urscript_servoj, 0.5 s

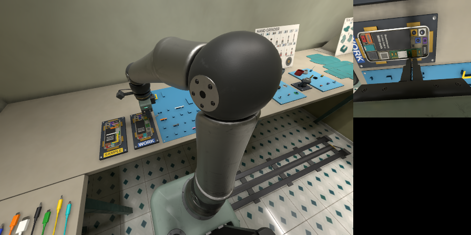R joints -13 5 6 114 -1 61 -71, 425 127 40, 0 0 -100, 100 -1 0, 2. Torso joints 329. Camera 6 124 484, 61 -22 -76, -33 -94 0
servoj([-0.2280, 0.0859, 0.0969, 1.9827, -0.0138, 1.0705, -1.2338])
rq_move(250)
set_torso([0.329])

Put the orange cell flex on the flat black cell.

servoj([-0.1248, -0.0161, 0.0109, 2.1223, -0.0035, 1.0316, -1.4258])
rq_move(225)
